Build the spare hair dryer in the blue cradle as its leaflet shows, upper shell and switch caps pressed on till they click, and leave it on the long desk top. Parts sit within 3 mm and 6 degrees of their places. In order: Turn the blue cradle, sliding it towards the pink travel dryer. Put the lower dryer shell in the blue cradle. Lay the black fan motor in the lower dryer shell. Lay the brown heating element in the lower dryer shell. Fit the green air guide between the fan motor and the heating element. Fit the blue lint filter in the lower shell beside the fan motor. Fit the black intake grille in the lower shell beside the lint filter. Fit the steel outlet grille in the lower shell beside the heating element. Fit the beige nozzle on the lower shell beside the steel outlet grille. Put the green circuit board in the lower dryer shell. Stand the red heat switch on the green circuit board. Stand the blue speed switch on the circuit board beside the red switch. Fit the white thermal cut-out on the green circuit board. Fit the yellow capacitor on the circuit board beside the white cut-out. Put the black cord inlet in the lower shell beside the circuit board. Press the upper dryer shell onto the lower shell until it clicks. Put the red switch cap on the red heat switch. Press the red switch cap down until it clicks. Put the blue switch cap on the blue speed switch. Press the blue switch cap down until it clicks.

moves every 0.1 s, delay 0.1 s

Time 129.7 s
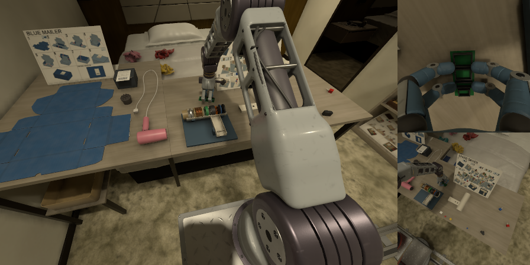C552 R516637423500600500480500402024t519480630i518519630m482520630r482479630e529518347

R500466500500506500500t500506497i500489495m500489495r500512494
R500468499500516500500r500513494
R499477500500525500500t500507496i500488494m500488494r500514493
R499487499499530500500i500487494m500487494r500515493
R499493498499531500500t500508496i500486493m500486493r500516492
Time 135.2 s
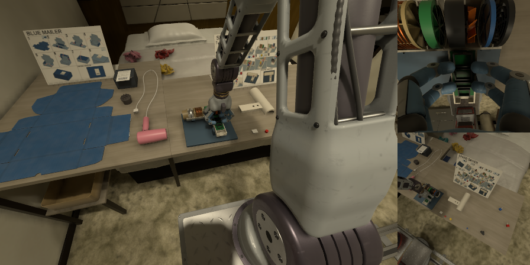C552 R524624367501600502598499518023t519480631i518519631m482520631r482479630e534482315

R500504500
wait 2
Ri500479487r500523485
hold
Rt500509495i500483491m500483491r500518490
Rt500503498i500494497m500494497r500507497
Rt500499500i500500501m500500501r500500501
Ri500501500m500501500r500499500
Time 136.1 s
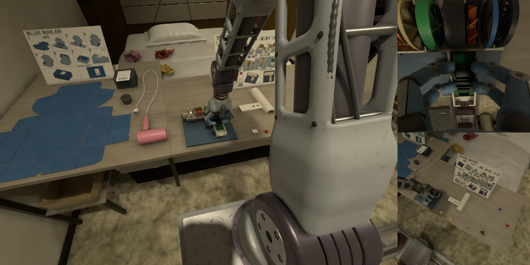C552 R524625367501600502598499519023t519480631i518519631m482520631r482479631e533482316

Rt500499500
Rt500498500i500502500m500502500r500498500
Rt500496500i500504500m500504500r500496500
Rt500494500i500508500m500506500r500494500
Rr500494500
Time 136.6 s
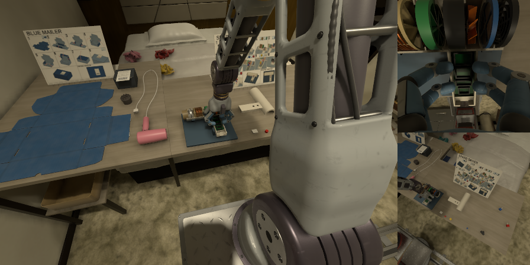C552 R524625367501600502598499519031t519475631i518523631m482523631r482476630e533482316

Ri500504500m500504500r500495500
Rt499499500r500496500
hold
Rr500499501
Rr500502501
Rr500502500
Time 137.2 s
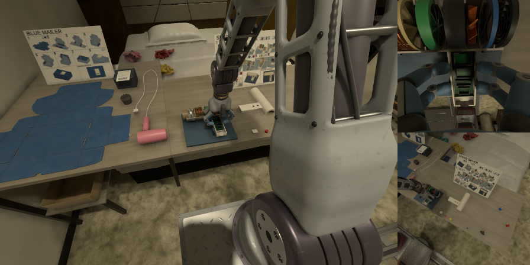C552 R524625367501600502598499519038t518473631i518527631m482527631r482472631e533482316

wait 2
R500492500t500504500i500497500m500497500r500504500
R501483501t500504498i500492497m500493497r500507497
R503474508499497499500t500511496i500483492m500483493r500517493
R506469518497493498500t500516492i500476486m500476486r500524487
R510467530496489497500t500498501i500505502m500504502r500497502
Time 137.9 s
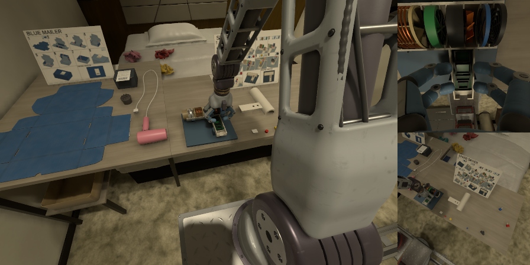C552 R525619369501600502598498520026t518478629i518519628m482520628r482479628e534480312

R513469540495486497500t500493504r500489506
R514476542494485497500
R513483539494486497500m500507503
R510489531496489497500i500502501
R507493522497492497500
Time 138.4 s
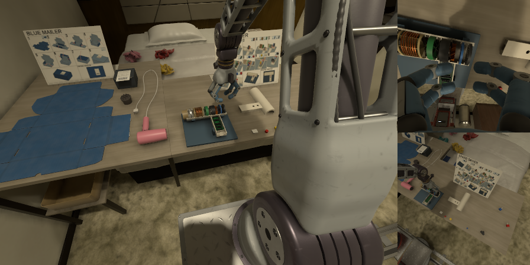C552 R531605387507600494590497543031t518477631i518523630m482523630r482477630e537483317

R503497510
R501499503
R500500500
hold
hold
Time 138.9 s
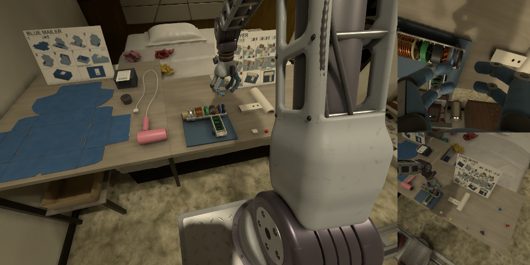C552 R533603393510599491587496549032t518476631i518524631m482524630r482477630e537486321

hold
B500498500
B500493500
B500486500
B500478500
B500470501
